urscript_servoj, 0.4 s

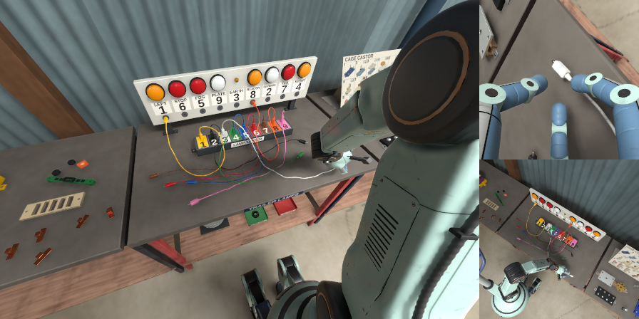R joints 25 9 130 88 -33 138, 338 -329 58, 15 -72 -67, -13 66 -74, 30, tips 0 -22 147, 20 11 147, -20 12 146. Torso joints 160. Base. Head -18 50. Camera 55 186 567, 61 -20 -76, -31 -95 0
servoj([0.4326, 0.1628, 2.2726, 1.5420, -0.5683, 2.4134])
rq_move(202)
set_thumb([0.000, -0.022, 0.147])
set_index([0.020, 0.011, 0.147])
set_middle([-0.020, 0.012, 0.146])
set_torso([0.160])
set_base([0.000, 0.000, 0.0000])
set_head([-0.3187, 0.8667])

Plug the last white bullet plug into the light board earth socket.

servoj([0.4250, 0.1889, 2.2659, 1.5343, -0.5896, 2.4366])
set_middle([-0.020, 0.012, 0.147])
set_base([0.000, 0.000, 0.0001])
set_head([-0.3174, 0.8660])
